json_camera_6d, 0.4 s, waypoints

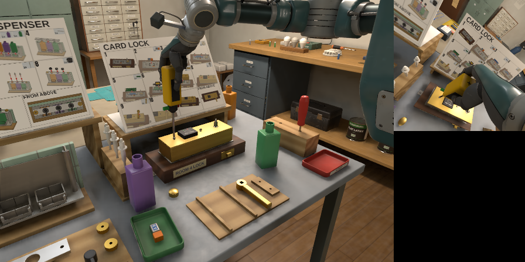R -70 -133 767, -4 91 40, -56 -35 75, 36, tips 15 23 124, 24 74 125, 6 74 126, -10 43 56, -22 42 51. Camera 1288, -1 -90 -44
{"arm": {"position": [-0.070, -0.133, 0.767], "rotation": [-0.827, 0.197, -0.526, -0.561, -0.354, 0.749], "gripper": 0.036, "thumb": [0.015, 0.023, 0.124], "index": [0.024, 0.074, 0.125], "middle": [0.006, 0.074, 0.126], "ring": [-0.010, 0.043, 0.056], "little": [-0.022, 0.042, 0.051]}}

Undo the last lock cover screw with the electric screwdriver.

{"arm": {"position": [-0.066, -0.138, 0.767], "rotation": [-0.827, 0.197, -0.527, -0.561, -0.355, 0.747], "gripper": 0.021, "thumb": [0.017, 0.051, 0.115], "index": [0.023, 0.058, 0.123], "middle": [0.005, 0.061, 0.122], "ring": [-0.010, 0.043, 0.056], "little": [-0.022, 0.042, 0.051]}}
